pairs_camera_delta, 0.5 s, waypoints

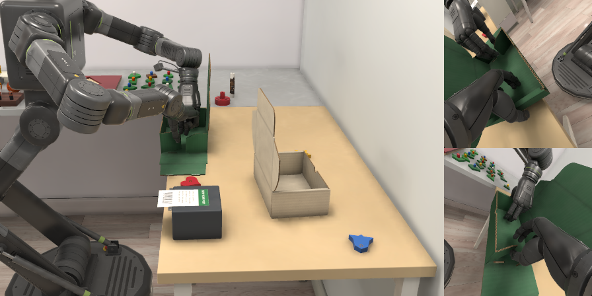R -127 -40 1591, 1 78 62, 36 -58 73, 26, tips 15 27 124, 24 68 125, 6 68 125, -10 40 66, -21 39 60. L -127 -82 1756, -1 83 56, 0 -56 83, 63, tips 15 -6 124, 24 -84 125, 7 -84 125, -10 -41 65, -21 -39 59. Base. Camera 1455, 1 -92 -40

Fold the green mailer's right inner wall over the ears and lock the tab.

R: position x=-10 y=+6 z=-75 rotation rx=+3.3 ry=+3.5 rz=-2.7 grip=+11 thumb thumb_x=+0 thumb_y=-6 thumb_z=+1 index index_x=+0 index_y=+5 index_z=+0 middle middle_x=+0 middle_y=+5 middle_z=+0 ring ring_x=+0 ring_y=+0 ring_z=+0 little little_x=+0 little_y=+0 little_z=+0 | L: position x=-6 y=+3 z=+2 rotation rx=+1.7 ry=+0.1 rz=+0.1 grip=-1 thumb thumb_x=+0 thumb_y=+0 thumb_z=+0 index index_x=+0 index_y=+2 index_z=+0 middle middle_x=+0 middle_y=+0 middle_z=+0 ring ring_x=+0 ring_y=+0 ring_z=+0 little little_x=+0 little_y=+0 little_z=-1 | base forward=+0 left=+0 turn_left=+0.0
